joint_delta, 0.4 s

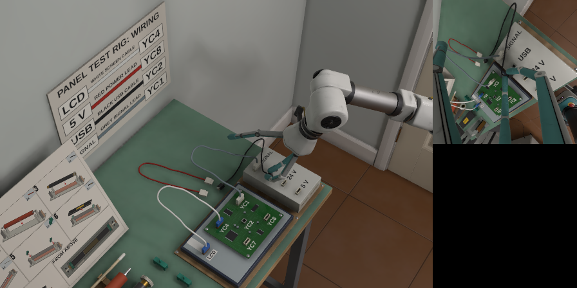R joints 43 46 -31 102 -125 89 34, 612 -222 90, 40 13 -91, -92 6 -40, 90, tips 0 -132 182, 9 5 198, -10 6 199. Torso joints 389. Base. Camera 272 731 1437, 29 -56 -78, -89 -46 0

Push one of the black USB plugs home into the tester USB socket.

R452526536530501443545485t500501500i494499498m506499498
